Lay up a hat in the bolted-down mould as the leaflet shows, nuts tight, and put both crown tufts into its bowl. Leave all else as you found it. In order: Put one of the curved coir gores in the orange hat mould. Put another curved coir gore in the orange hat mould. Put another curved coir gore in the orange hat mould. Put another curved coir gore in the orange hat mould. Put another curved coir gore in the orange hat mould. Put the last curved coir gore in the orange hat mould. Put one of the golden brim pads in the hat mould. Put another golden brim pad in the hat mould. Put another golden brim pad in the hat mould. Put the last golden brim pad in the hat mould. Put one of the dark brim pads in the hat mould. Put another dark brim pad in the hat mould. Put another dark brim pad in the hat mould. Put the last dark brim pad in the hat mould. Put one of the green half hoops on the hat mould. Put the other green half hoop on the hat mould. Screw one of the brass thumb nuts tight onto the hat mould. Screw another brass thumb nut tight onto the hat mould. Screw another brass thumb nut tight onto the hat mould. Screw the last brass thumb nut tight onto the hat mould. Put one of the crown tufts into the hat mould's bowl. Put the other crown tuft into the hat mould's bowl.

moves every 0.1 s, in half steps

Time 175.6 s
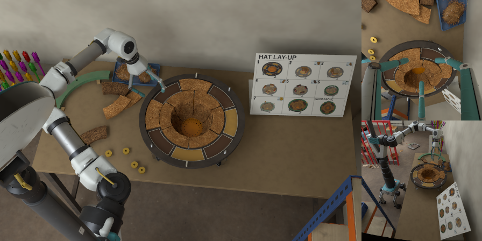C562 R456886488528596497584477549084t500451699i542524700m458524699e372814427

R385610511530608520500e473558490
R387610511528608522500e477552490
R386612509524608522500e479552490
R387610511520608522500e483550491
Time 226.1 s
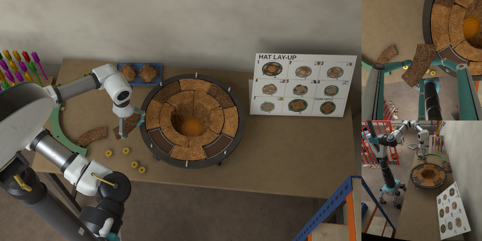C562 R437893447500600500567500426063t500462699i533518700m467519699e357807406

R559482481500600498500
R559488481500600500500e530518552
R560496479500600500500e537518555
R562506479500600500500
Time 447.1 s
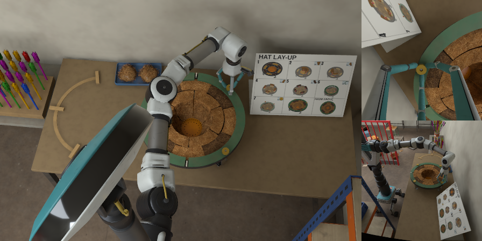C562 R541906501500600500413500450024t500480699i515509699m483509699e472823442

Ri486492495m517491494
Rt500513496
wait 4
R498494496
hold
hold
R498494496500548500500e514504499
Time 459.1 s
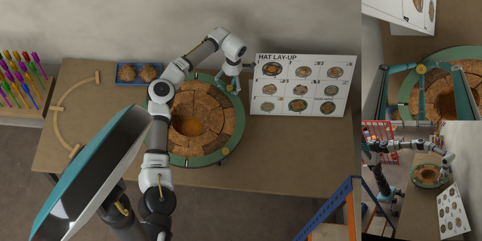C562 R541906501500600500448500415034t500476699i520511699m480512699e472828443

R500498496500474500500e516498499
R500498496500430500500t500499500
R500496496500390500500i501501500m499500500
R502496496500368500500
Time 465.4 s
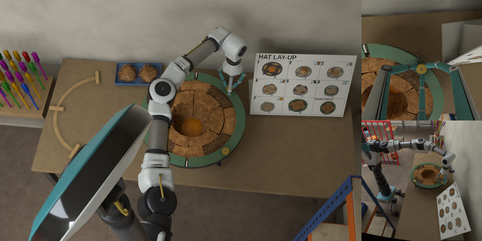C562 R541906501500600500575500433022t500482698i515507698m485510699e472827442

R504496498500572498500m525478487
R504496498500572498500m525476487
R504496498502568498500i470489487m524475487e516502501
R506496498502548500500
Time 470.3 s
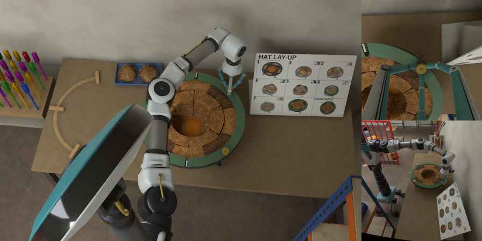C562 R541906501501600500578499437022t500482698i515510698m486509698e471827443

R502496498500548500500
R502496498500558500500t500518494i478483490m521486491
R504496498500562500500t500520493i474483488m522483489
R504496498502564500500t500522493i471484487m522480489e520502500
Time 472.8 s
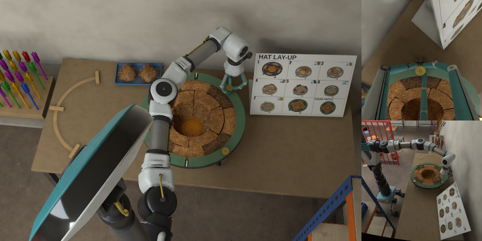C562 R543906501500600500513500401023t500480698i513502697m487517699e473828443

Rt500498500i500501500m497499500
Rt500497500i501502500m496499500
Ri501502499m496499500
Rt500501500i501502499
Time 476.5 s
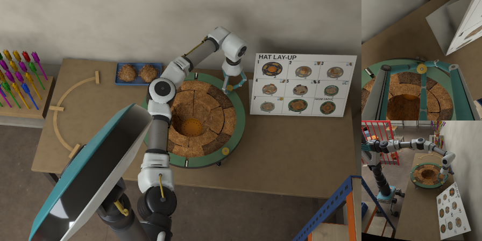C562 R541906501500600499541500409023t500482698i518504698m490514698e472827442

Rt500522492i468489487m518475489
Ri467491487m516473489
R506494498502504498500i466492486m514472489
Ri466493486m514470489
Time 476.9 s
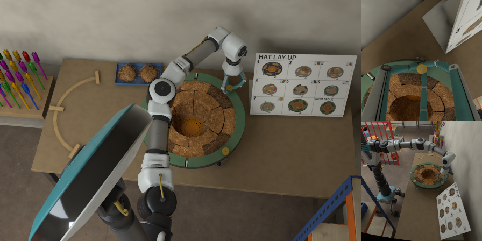C562 R541906501500600500536500407023t500482698i518504698m490514698e472827442

hold
Rt501522492i465494487m513468489
R508494497500510500500
R510494497500522500500t501522492i465495487m513467488
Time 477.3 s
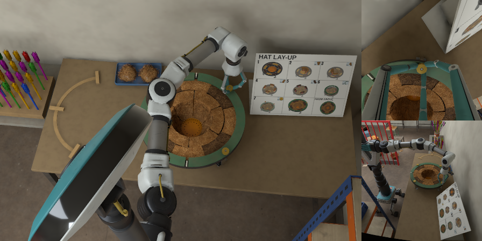C562 R541906501500600500534500406022t500482698i517504698m489513698e472827442

R510494497500534500500t501522492i465496487m513466488
R510494495500540498500
R504496496500536500500t501523491i470497488m516465486
Rt501523492i476500491
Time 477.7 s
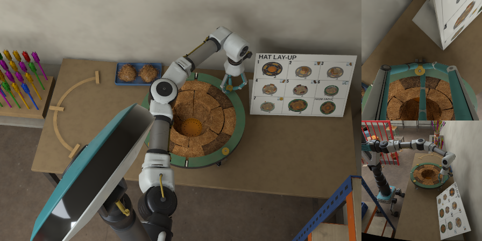C562 R543906501500600499514499401019t500482698i510503697m485513699e473828443

hold
R498496496502504500500
Rt501523492i476502491
hold
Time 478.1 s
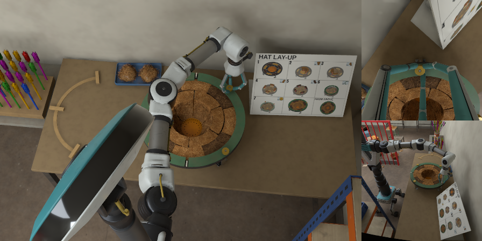C562 R543906501501600500512500401019t500482698i510503697m485513699e473828443

R496496498t501523492i476503491
R496496498500504500500
R496496496500516500500i475504491
R496496496500528500500
R496496496500538500500
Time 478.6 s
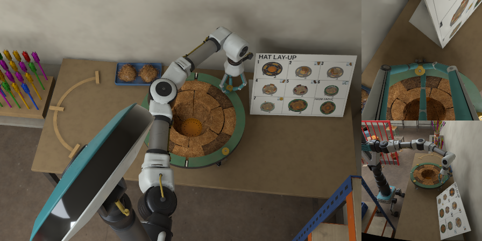C562 R543906501501600499506499400019t500482698i510504697m486514699e473828443

R496496496502540500500i476505491m518464485
R496496496502530500500
Ri476507492
hold
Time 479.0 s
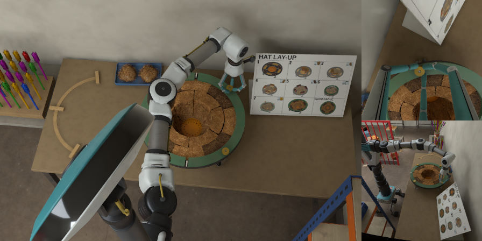C562 R544906501501600500488500401017t500483697i507504696m487515699e473828443

R492496499500502502500
Ri480506494
Rt500521492i496491498
Rt500511496i502495500m512485494
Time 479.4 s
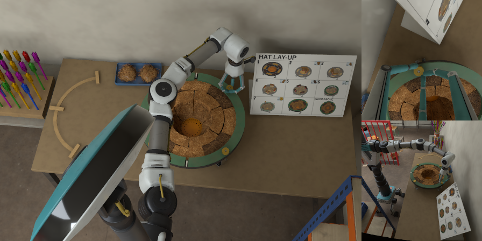C562 R544906500501600499487499401022t500482698i494514693m486513699e473828443

Rt500501500i503500501m500501500
Rt500501500i503501501m499501500
Rt500499500i503501501m498500500
Ri504501501m498499500
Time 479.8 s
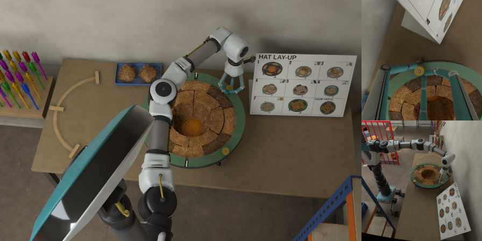C562 R543905501501600500486500401026t500480698i496516693m485516699e473828443

Rt500498500i505501501m497499500
Rt500498500i505501501m496500500
Ri504500501
Ri503500500m499501499
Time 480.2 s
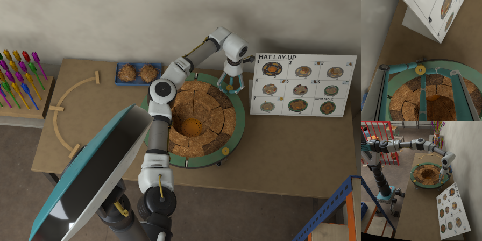C562 R542906501500600500487500401031t500477698i501518694m481516699e473828443

Rt500502500i503500500m501500500
R500496496500480500500m501500500
R498496496500444500500i499499500
R496496498500410500500
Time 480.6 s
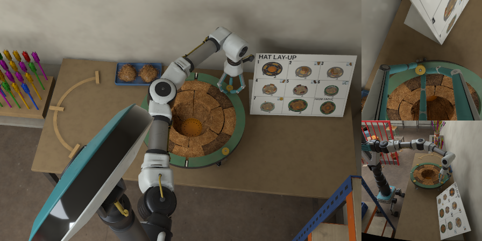C562 R542905501500600500498500400030t500479698i504518694m482516699e473828443

R496498498500392500500t500501499e512498499
R496498496500386500500i499500500
R496498496500384500500
R496496496500404500500t500496502i515492505m501494501
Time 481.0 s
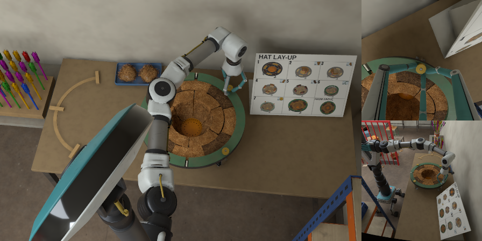C562 R541906501501600500559500420029t500479698i502518694m482516699e472827442

R498496496500438500500m506491501
R498498496500470500500t500502500i506489502m503494499
R500498496t500510497i489489496m508494496
Rt500514496i483488494m512493494
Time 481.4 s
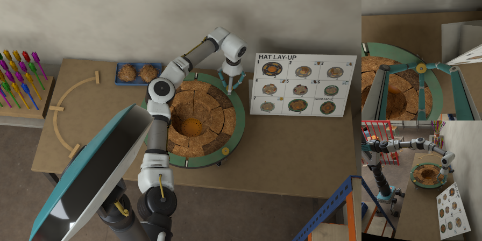C562 R541906501501600500579499439025t500479698i515511699m485509699e471826442

Rt500511497
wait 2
Rt500516494i477483489m520489491
R498496498500504502500t500520493i473480486m524487489
R500496498500520502500t500520493i473480486m524486489
R500496498500540500500i473479486
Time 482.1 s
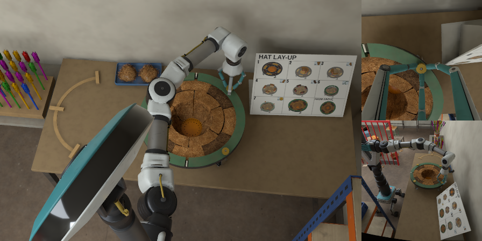C562 R541906501500600500577500436022t500481698i513511698m486509698e472827442

R500496498500554500500
R500496498500562500500i472481486
R502496500500564500500
R502496498500560500500i469485486m521482489
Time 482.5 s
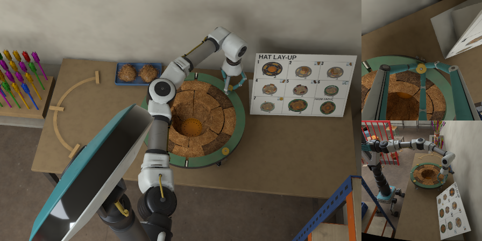C562 R541906501500600499552499415022t500481697i515507699m489512698e472827442

R502496498502544500500i468487486m519479489
hold
Ri466490486m516476490
Ri465492486m515474490
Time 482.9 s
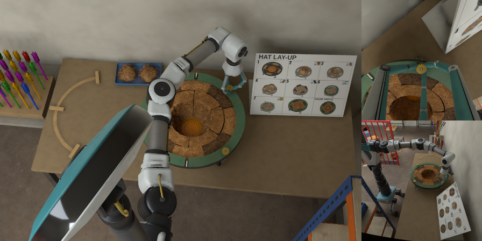C562 R541906501500600500536500407022t500481697i516506699m491513697e472827443

hold
Ri465493486m514472489
R504496498500510500500i464494486
R506496498500522500500m514471489
R508496497500534500500i464495486m513470489
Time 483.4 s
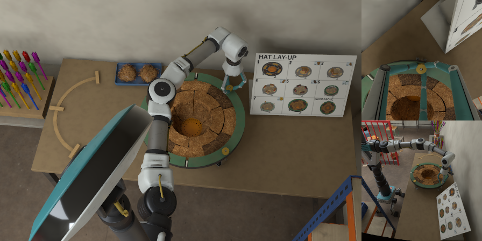C562 R542906501500600500532500405022t500480697i514506698m490513698e472828443

R506496498500540500500i465497486m513469489
R498496496500536500500i471500488m515469488
Ri473502489m516468488
Rm515467488
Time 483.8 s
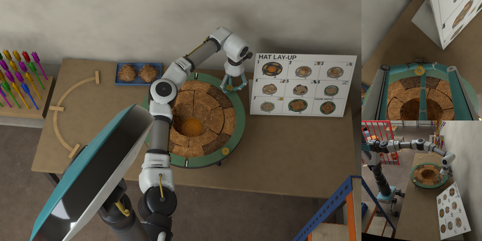C562 R543906501501600500513500401019t500481697i509504697m487513698e473828443

Ri473503490m515466488
hold
Rt500520493i473505490m515466487
Rt500515495i483497493m516479491
Rt500505499i493500498m504492498
Rt500499500i500499500m499500500
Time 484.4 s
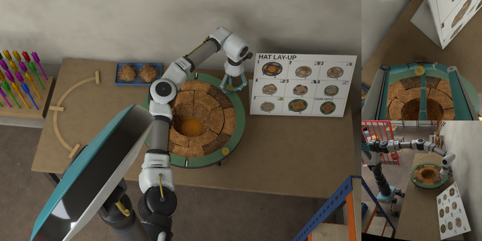C562 R543906501501600500512500401020t500481697i510505697m488514698e473828443

R496496498t500498500i501500500m498500500
R496496498t500498500i500501500m497499500
Rt500498500i500501499m497499500
Rt500494500i505504499m493501500
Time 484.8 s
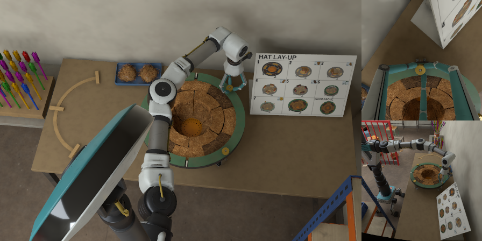C562 R542905501501600500511500401026t500478698i513506698m485516698e473828443

Rt500494501i511508501m491500501
Ri513509501m492499501
Ri507505502m496499501
Rt500500501
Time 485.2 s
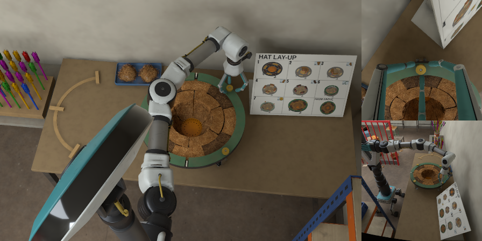C562 R542905501500600500511500401044t500472699i525515699m476515699e472828443

Rt500500501
R502496496
Rm500499500
R502492496
R500478496
R500460496
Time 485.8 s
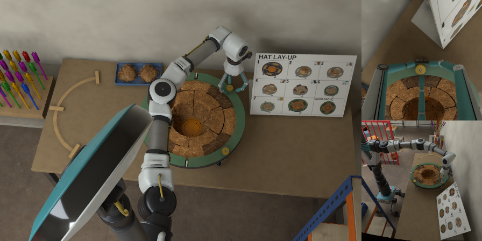C562 R542904501501600500511500401044t500472699i525515699m475514699e473828443

R500440496e514490497
R500428496
R500430496
R502444496
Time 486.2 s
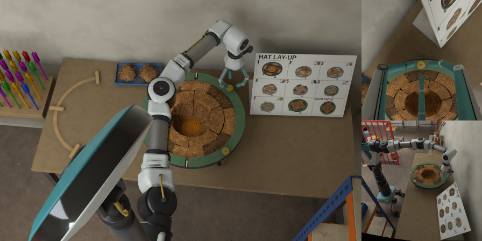C562 R542894501501600500511500401044t500472699i525515699m475514699e473825442

R502464496
hold
hold
hold
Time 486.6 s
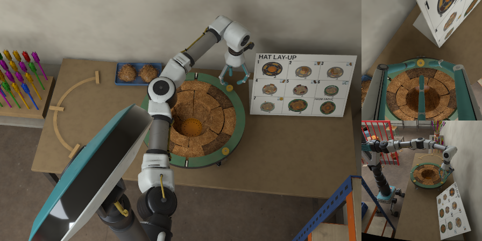C562 R542890501501600500511500401044t500472699i525515699m475514699e473825442

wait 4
R502498498
hold
hold
R500498496
hold
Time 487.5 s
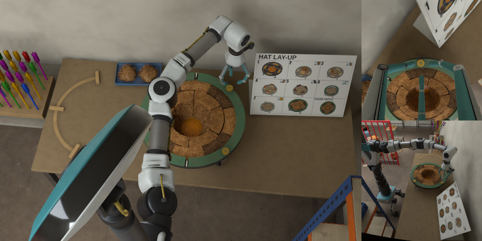C562 R542890501500600500511500401044t500472699i525515699m475514699e474825442

hold
B504498499
B514491496
B526481492
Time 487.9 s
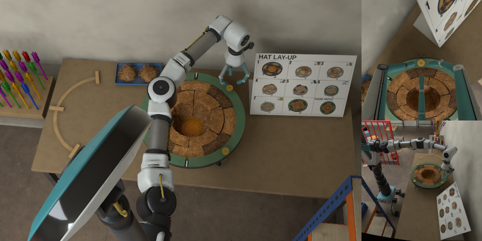C562 R542889502500600500511500401044t500472699i525515699m475514699e472825444

B536473489
B541469488
B540471488
B532478491
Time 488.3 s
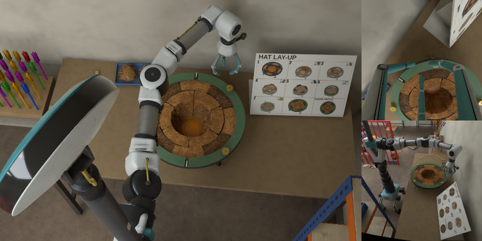C562 R534891516501600499507499400044t500472699i525515699m475514699e465825459

B519488495
hold
hold
hold
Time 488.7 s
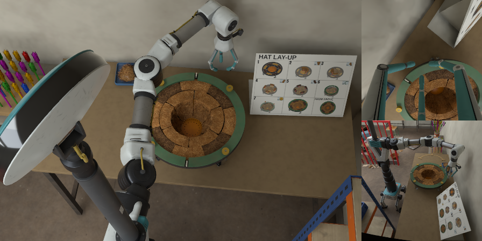C562 R532890519500600500506500400044t500472699i525515699m475514699e459824463

hold
hold
hold
hold
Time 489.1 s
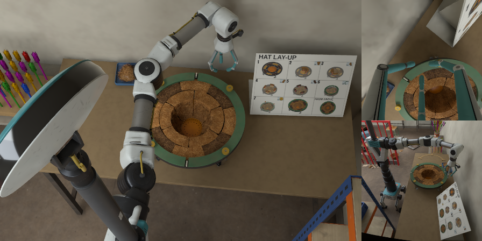C562 R532889518501600500506500400044t500472699i525515699m475514699e461825463

hold
hold
hold
R477494490502484500500t500497500i502501500m498501500
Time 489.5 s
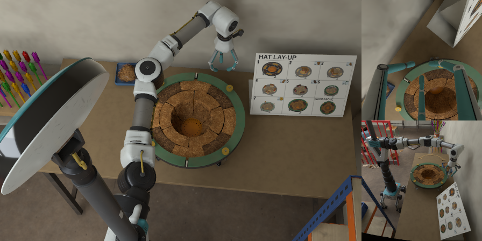C562 R532890519500600500506500400044t500472699i525515699m475514699e461825463

R453492486502464500500t500492500i507504500m493504500
R418488479502438500500t500487500i511506500m489507500
R394486475502418498500t500484500i514508500m486508500
R374486478502404498500t500487500i512506500m488507500
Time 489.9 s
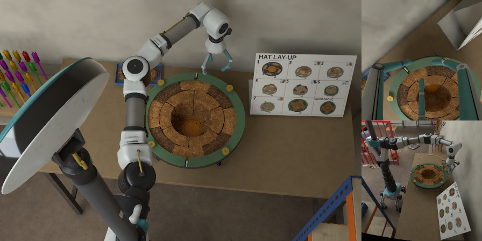C562 R521889516501600502536501407070t500458700i536521700m464521699e447821462

R362488487502394498500i507504500e378476478
R358490502502390498500
R359492514502388496500
R359496524504388496500
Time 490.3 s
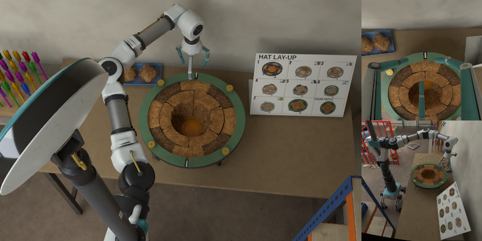C562 R497887516501600504584501446085t500451700i542524700m457525699e425817457

R360502531504388496500e421496470
R367512537503390494500e434502473
R375522540503390494500e446506476
R387538543503390492500e461518485
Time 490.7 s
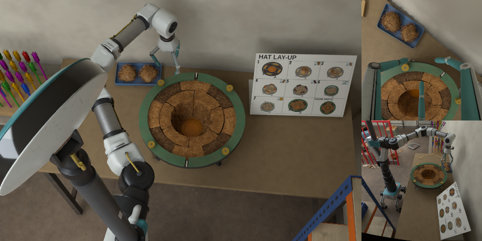C562 R474889522501600507600498509086t500451700i543524700m457525699e410816451

R397554546503388492500e471528492
R410572550503388492500e486540501
R418588553503390492500e497548506
R430600554503392490500e507558513
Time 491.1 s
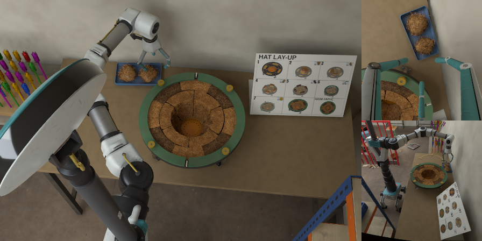C562 R457901531501600509573493568086t500451700i543524700m457525699e405821449

R436604555503396490500e515564515
R448594548503408492500
R459576537503424494500
R474552524504448496500
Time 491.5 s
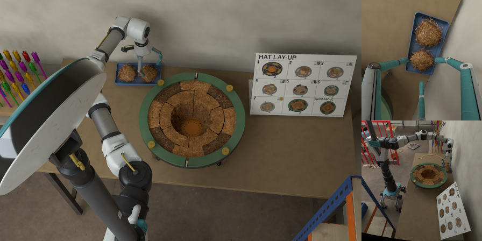C562 R447917540501599511525489596086t500451700i543524700m457525699e407831451

R481532514504466496500
hold
hold
R502498498
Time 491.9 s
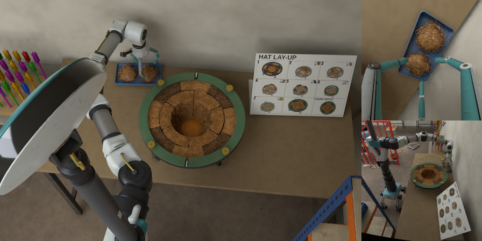C562 R444922542502599512510488599086t500451700i543524700m457525699e407834451

hold
hold
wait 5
R511508493
R519520490498498502500
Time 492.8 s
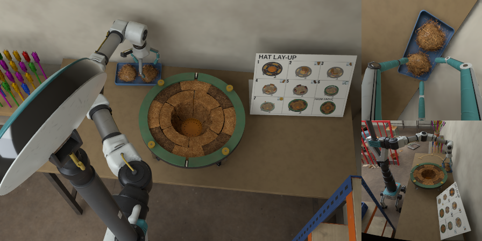C562 R445923542501599512510488599086t500451700i543524700m457525699e407834451

R519536492
R514544495
R506542496500500500500
R500534496
